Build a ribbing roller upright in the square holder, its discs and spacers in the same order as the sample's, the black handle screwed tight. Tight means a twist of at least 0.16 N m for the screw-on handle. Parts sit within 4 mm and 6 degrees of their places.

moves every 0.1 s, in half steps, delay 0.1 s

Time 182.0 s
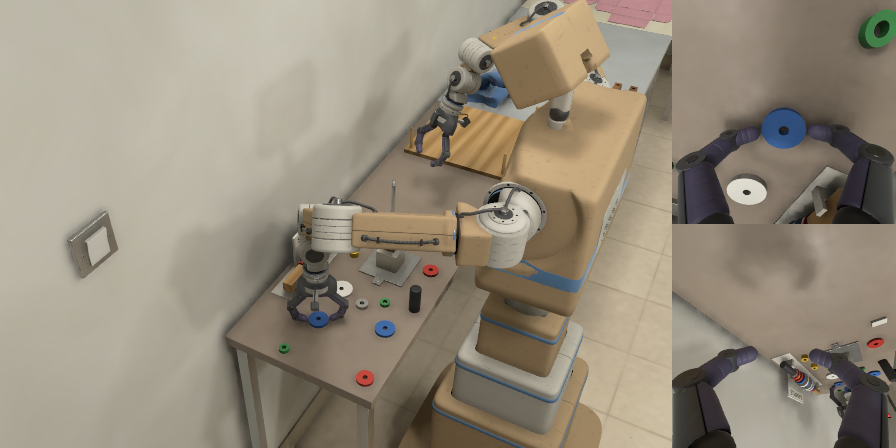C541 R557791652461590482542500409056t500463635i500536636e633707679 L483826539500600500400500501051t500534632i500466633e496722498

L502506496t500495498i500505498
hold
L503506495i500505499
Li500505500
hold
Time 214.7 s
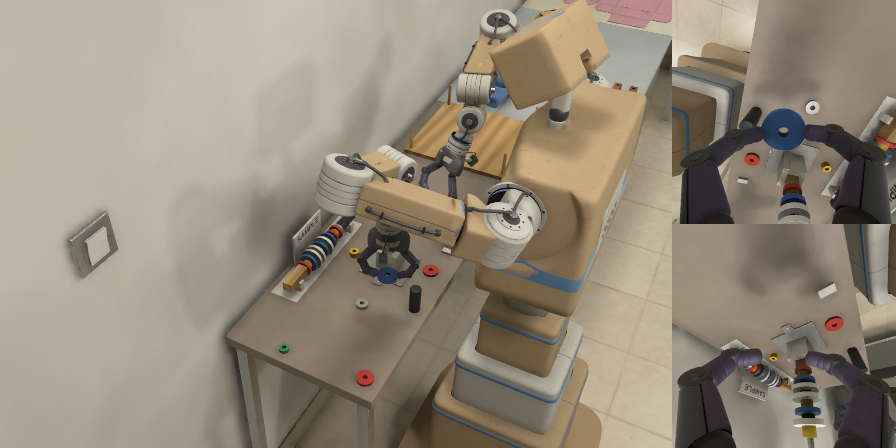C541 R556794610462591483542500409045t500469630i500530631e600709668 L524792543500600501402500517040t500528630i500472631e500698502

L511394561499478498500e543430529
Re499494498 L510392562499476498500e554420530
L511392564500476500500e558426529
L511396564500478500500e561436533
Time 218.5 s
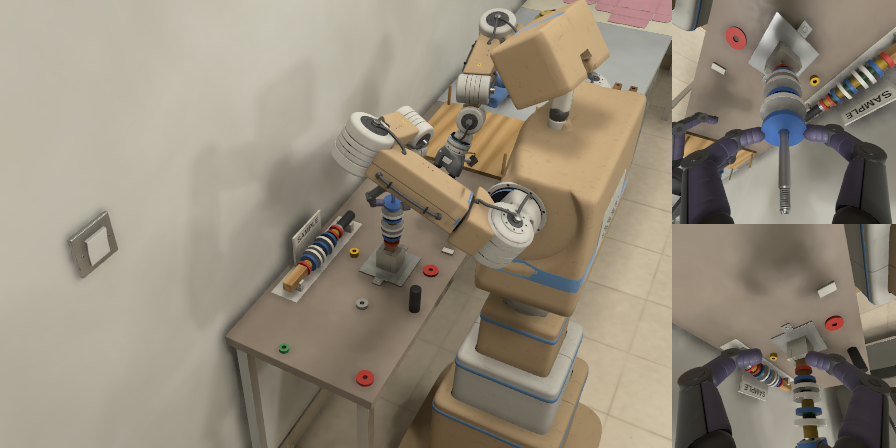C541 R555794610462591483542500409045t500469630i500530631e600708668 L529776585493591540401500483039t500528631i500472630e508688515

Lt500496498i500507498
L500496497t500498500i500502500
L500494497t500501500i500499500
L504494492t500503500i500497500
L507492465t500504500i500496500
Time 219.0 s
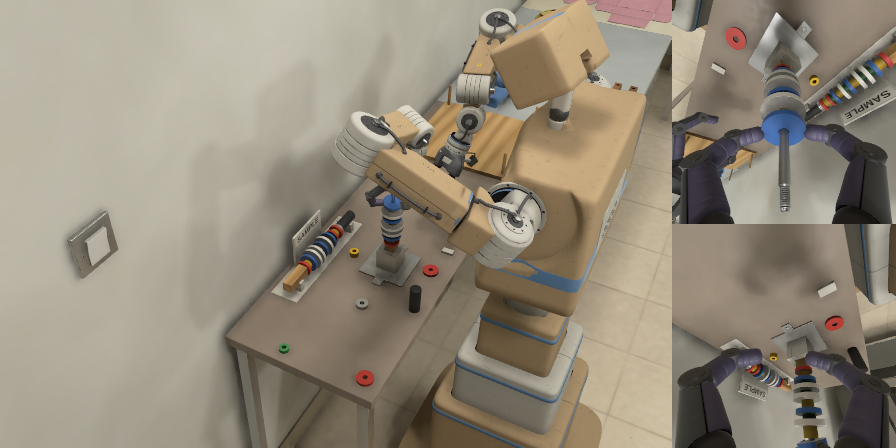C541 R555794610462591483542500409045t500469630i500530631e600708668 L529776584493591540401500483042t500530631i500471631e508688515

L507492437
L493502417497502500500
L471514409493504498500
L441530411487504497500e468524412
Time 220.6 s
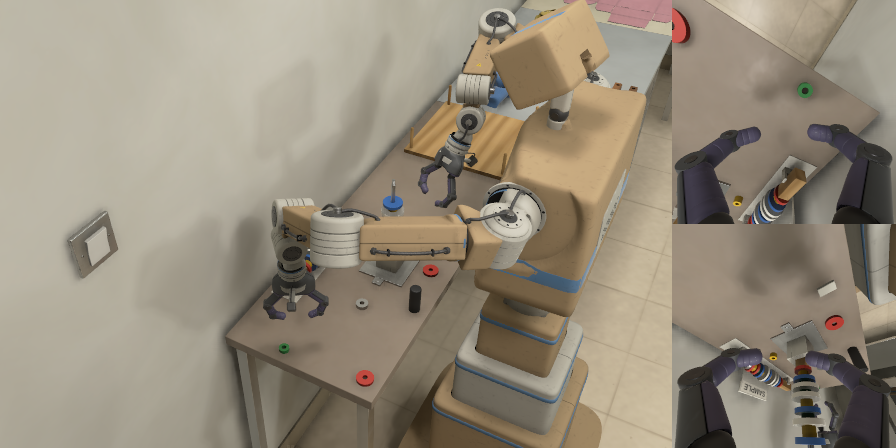C541 R555794609462591483541500409045t500469630i500530631e600708668 L469808521501600504400502499049t500533631i500468631e496710478

L475542482494502505500e494536524
L492530496e497530515
L499518498e498522510
L500508500e498514507
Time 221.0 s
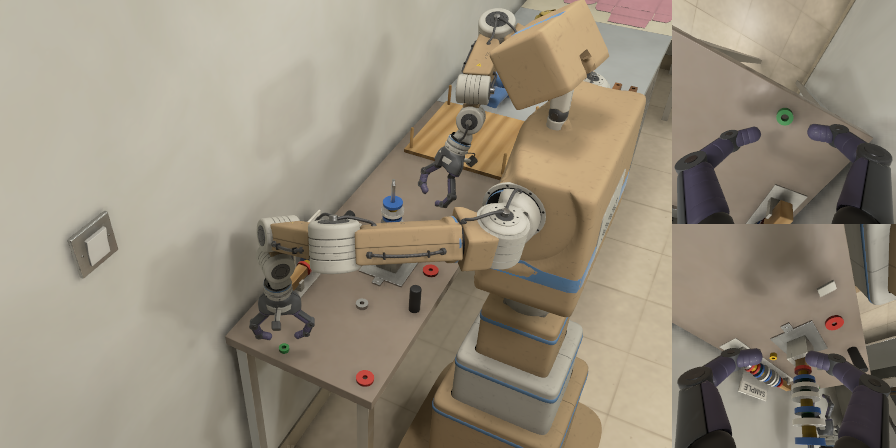C541 R555794609462591483542500409045t500469630i500530631e600708668 L463817516500600500400500500049t500533631i500468631e495718481

L500504500500502500500e501508510
Le499510508
hold
hold
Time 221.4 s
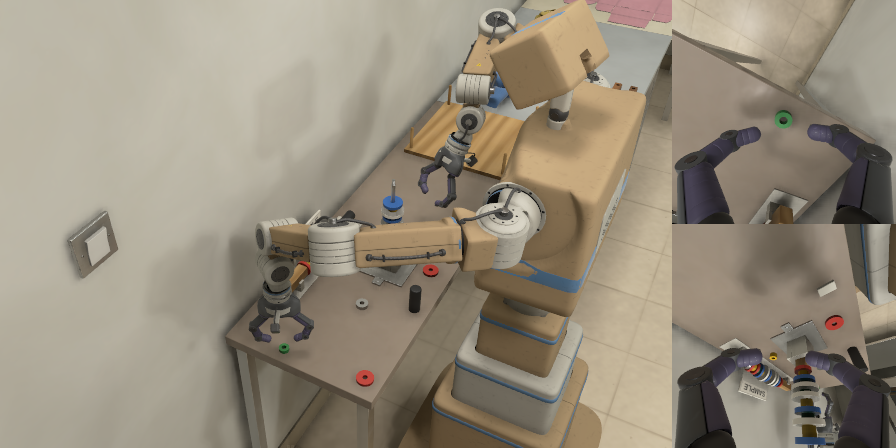C541 R555794609462591483542500409045t500469630i500530631e600708668 L463818516500600500400500501049t500533631i500468631e495720482

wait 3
L504496502
L505496503
hold
L503496500
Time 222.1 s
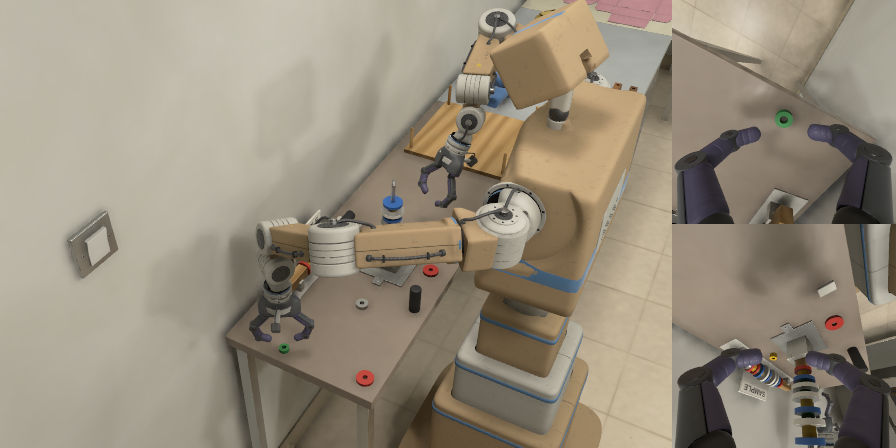C541 R555794609462591483542500409045t500469630i500530631e600708668 L463818517500600500400500501049t500533631i500468631e495720482

hold
hold
L503516500t500495499i500505500
L503534500
L503540500
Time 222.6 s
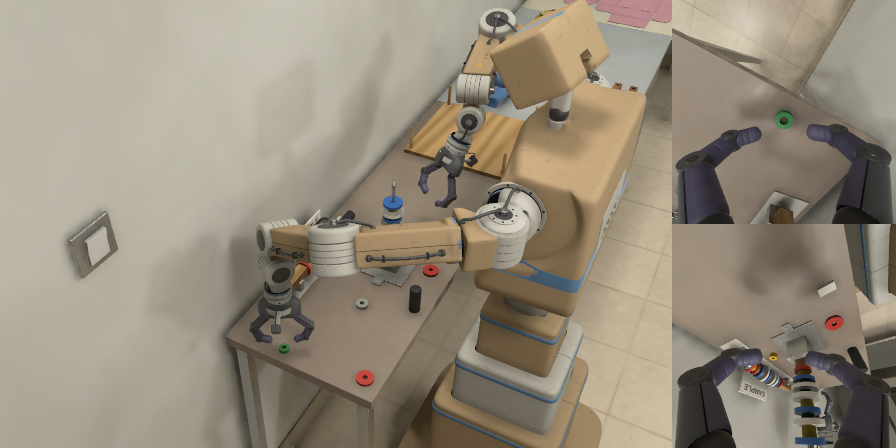C541 R555794609462591483542500409045t500469630i500530631e600708668 L463821517501600500400501501044t500531630i500470631e495721482

L503534500t500495500i500505500
L503518500t500498499i500502499
L503504500t500496499i500505498
Lt500501500i500501500
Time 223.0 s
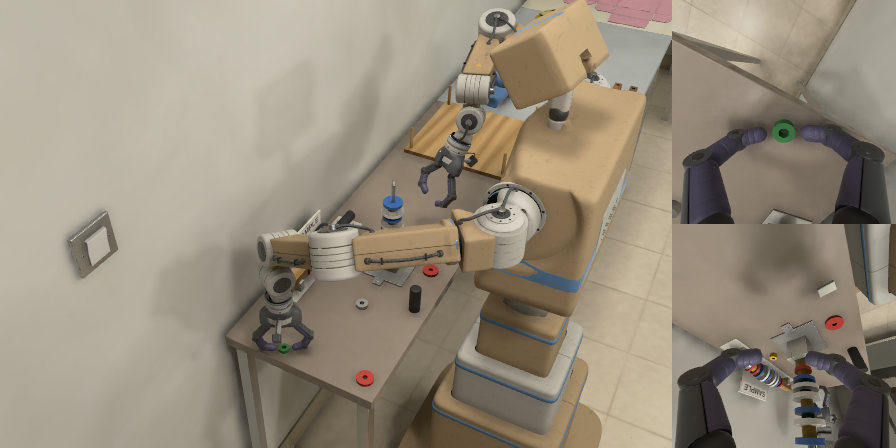C541 R555794609462591483542500409045t500469630i500530631e600708668 L463827517500600500400500501035t500526629i500474630e495726485

Lt500499500i500504499
Lt500497499i500507498
L502496499t500495499i500509497
L503496497t500494499i500508498
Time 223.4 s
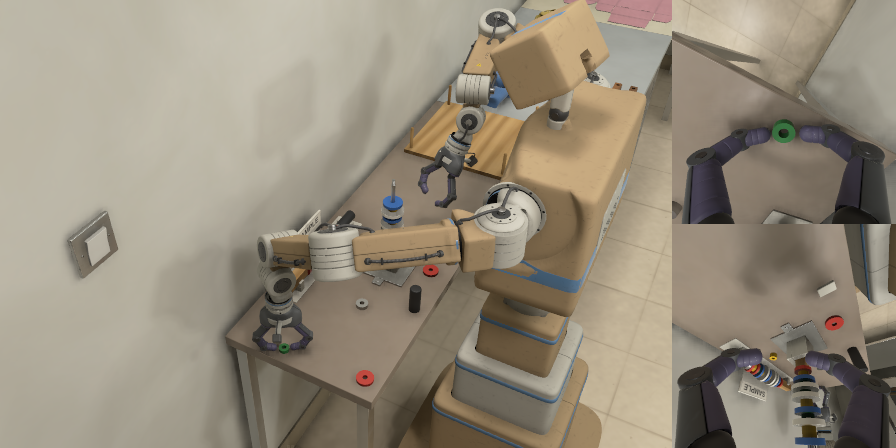C541 R555794609462591483542500409045t500469630i500530631e600708668 L463827517500600500400500501027t500523628i500480628e495726485

Lt500495499i500506498
Lt500495499i500505499
Lt500495499i500506499
Lt500495499
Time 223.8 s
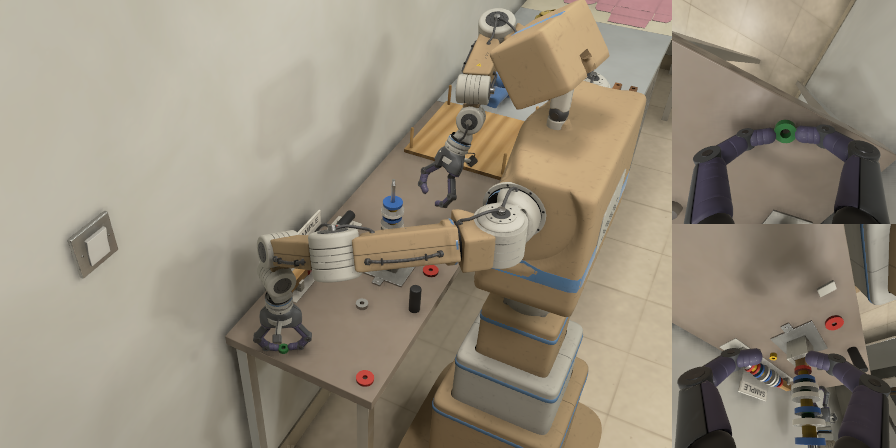C541 R555794609462591483542500409045t500469630i500530631e600708668 L463827517500600500400500501018t500519628i500484628e495726484

Lt500495499i500507498
Lt500494498i500508497
L503496500i500509497
L503492500t500494498
L504480502
L508454504
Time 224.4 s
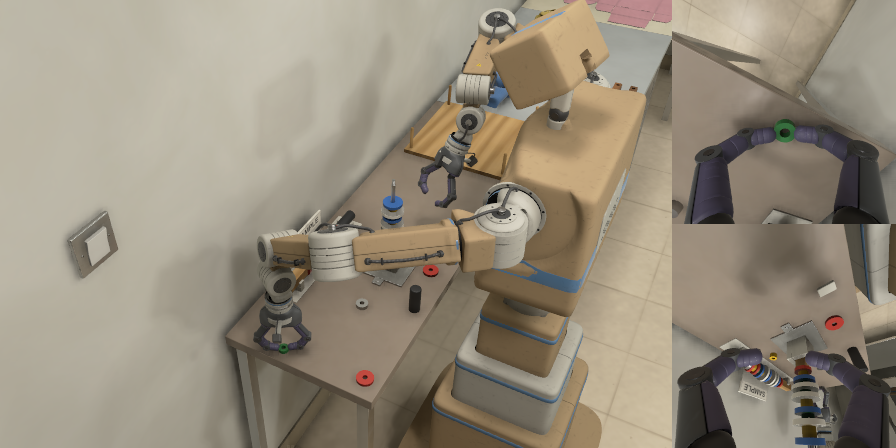C541 R555794609462591483542500409045t500469630i500530631e600708668 L463827517500600500400500501017t500518629i500484629e495725484

L517430514500498500500
L537414535
L555408553500496500500
L568408569499494498500
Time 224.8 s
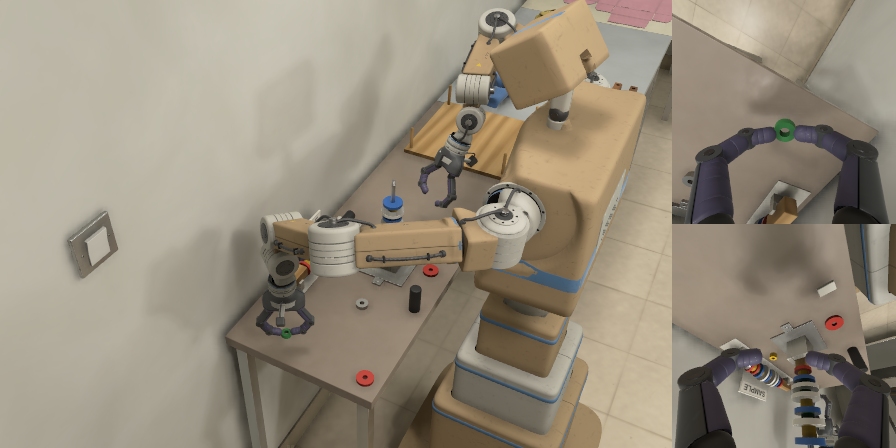C541 R555794609462591483542500409045t500469630i500530631e600708668 L467814520500600501400500500017t500518629i500484629e495718481

L574410574499494498500e505442543
L576410575499494498500e511426554
L574408574499492498500e517424561
L573412572499492498500e524426560
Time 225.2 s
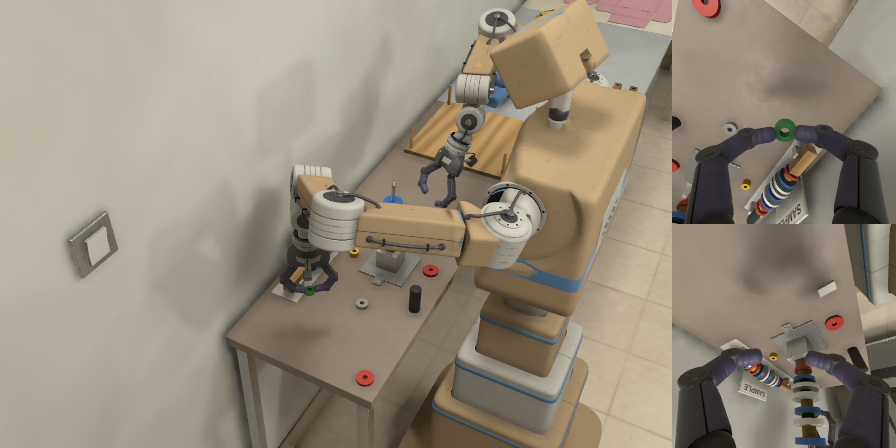C541 R555794609462591483542500409045t500469630i500530631e600708668 L481795535499600501400499496017t500518630i500484629e496705487

L575410575500494497500e532424564
L574412574500494497500e538428565
L574410574500494497500e544434565
L574410574499494498500e554434565
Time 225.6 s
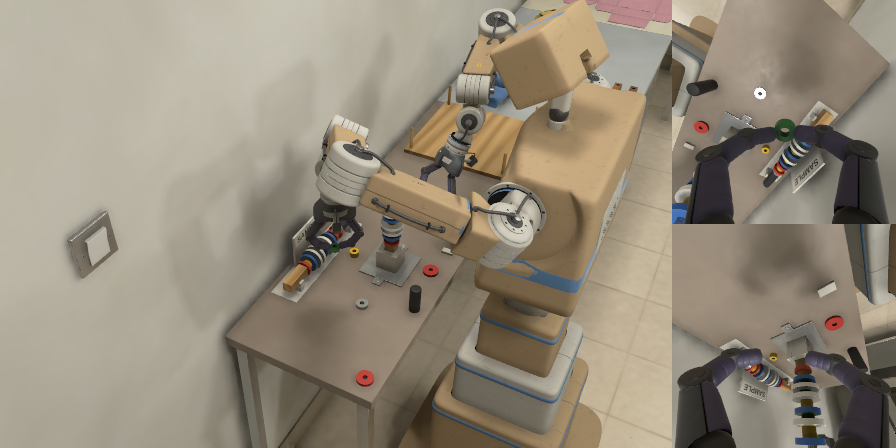C541 R555794609462591483542500409045t500469630i500530631e600708668 L496777550499600500400499491017t500518630i500484629e503689499

L573412572499494498500e559442565
L573414572500494497500e567444562
L576424572502494499500e571454563
L578452575500494500500e566476570
